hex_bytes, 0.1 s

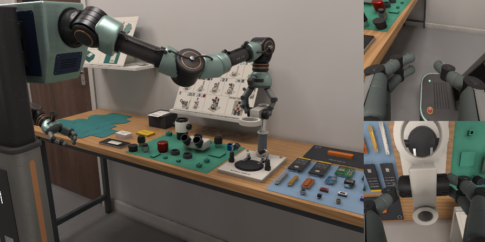R 277 318 1252, -3 100 -3, -81 -1 59, 69, tips 0 -44 145, 12 42 147, -12 42 146. L -499 465 1389, 77 47 -43, -48 0 -88, 30, tips 0 24 145, 12 -23 146, -12 -23 146. Base. Camera 532, -1 27 96, 100 3 0

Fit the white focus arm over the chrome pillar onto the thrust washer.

7FA7FF84F808818801920800800800800800800800800800800800800800800800C41800800800800800800800800800800800800
